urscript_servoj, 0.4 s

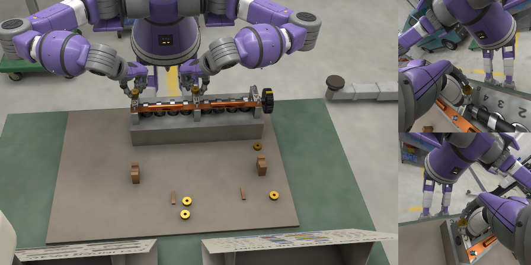R joints 122 49 -87 114 132 -84 -72, 352 -104 153, 0 0 -100, -73 68 0, 18, tips 15 31 124, 24 64 125, 6 64 126, -10 40 61. L joints 119 47 -83 114 129 -82 -65, 356 83 154, 0 0 -100, 67 74 0, 28, tips 15 -25 125, 24 -69 126, 6 -69 125, -10 -41 65. Torso joints 427. Base. Camera 1259 5 1001, -65 7 -76, 9 100 1
servoj([2.1358, 0.8631, -1.5138, 1.9821, 2.3040, -1.4669, -1.2642]) # right
rq_move(207) # right
set_thumb([0.015, 0.031, 0.124]) # right
set_index([0.024, 0.064, 0.125]) # right
set_middle([0.006, 0.064, 0.126]) # right
set_ring([-0.010, 0.040, 0.061]) # right
servoj([2.0851, 0.8235, -1.4463, 1.9826, 2.2561, -1.4247, -1.1377]) # left
rq_move(180) # left
set_thumb([0.015, -0.025, 0.125]) # left
set_index([0.024, -0.069, 0.126]) # left
set_middle([0.006, -0.069, 0.125]) # left
set_ring([-0.010, -0.041, 0.065]) # left
set_torso([0.427])
set_base([0.000, 0.000, 0.0000])

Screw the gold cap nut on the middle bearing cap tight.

servoj([2.1808, 1.0184, -1.5656, 2.1331, 2.1969, -1.2049, -0.8774]) # right
rq_move(247) # right
set_thumb([0.016, 0.042, 0.121]) # right
set_index([0.023, 0.057, 0.124]) # right
set_middle([0.006, 0.058, 0.124]) # right
set_ring([-0.010, 0.041, 0.058]) # right
servoj([2.1145, 0.9768, -1.4777, 2.1574, 2.1000, -1.1708, -0.7036]) # left
rq_move(179) # left
set_thumb([0.015, -0.026, 0.125]) # left
set_ring([-0.010, -0.041, 0.066]) # left
set_torso([0.430])
set_base([0.000, 0.000, 0.0001])
